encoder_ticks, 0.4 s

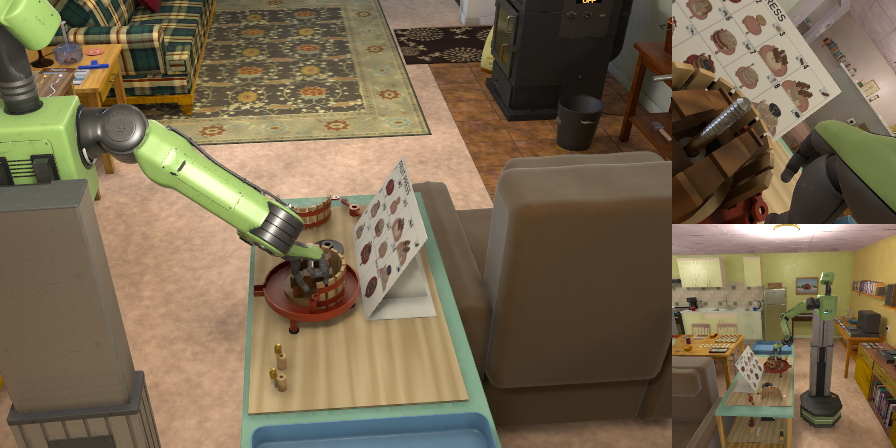R joints -42 54 109 -86 105, 181 -529 173, -24 -20 -95, 20 -97 15, 22, tips 15 21 124, 15 73 125, 6 43 74, -10 40 66. Torso joints 929. Base. Camera -1185 -456 1292, 82 -8 -57, -10 -99 -1
1575,2660,3289,1069,3238,22,15,21,124,15,73,125,6,43,74,-10,40,66,929,0,0,2048

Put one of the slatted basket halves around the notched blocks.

1676,2572,3193,1020,3222,22,15,21,124,15,73,125,6,43,73,-10,40,66,929,0,0,2048
